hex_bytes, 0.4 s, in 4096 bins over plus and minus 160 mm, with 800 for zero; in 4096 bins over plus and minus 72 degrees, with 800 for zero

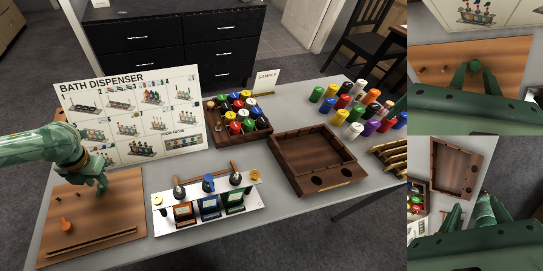R 423 282 264, -1 100 1, 71 1 -71, 59. L -324 542 255, 0 100 0, 100 0 -4, 34. Base. Head 0 51. Camera 592, 0 78 63, 100 0 0

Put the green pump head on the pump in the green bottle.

80080080080080080076B80A7FF8EF800800800B03800800800800800
